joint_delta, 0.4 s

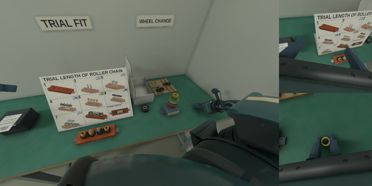R joints 101 127 -129 108 -98 20 -12, 281 -585 18, 69 -10 -72, -14 -99 1, 21. L joints 110 69 -90 110 -80 61 5, 512 244 333, 56 -43 -71, -61 -80 1, 110. Torso joints 394. Base. Head -29 42. Camera 103 -40 509, 65 -35 -67, -48 -88 0

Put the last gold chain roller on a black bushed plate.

R460539640567524603516479 L499501499501499498500500 T501 B500500500 E500500
